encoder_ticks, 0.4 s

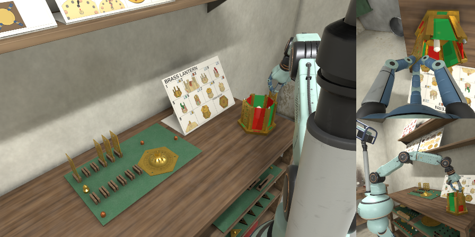R joints 61 58 50 18 52 -131, 406 -638 998, 31 -19 -93, 48 88 -2, 0, tips 0 -8 146, 6 5 146, -5 5 146. Torso joints 312. Base. Camera -61 406 1587, 61 -55 -57, -69 -72 -5
2738,2703,2617,2255,2645,563,0,0,-8,146,6,5,146,-5,5,146,312,0,0,2048

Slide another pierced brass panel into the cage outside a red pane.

2734,2726,2634,2257,2604,555,22,0,13,133,-18,-10,127,19,-11,125,312,0,0,2048
